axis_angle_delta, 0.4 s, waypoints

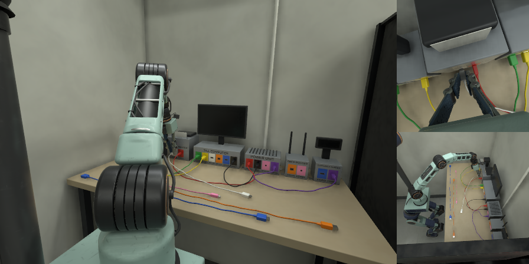R 680 304 63, 35 -1 -94, -1 -100 1, 17. Base. Camera -218 -215 363, 91 37 -19, 38 -92 2

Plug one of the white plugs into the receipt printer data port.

position: 1.8 -0.2 0.2; rotation: 0.14 -0.97 0.20 1.9; gripper: 0.0
base: 0.0 0.0 0.0
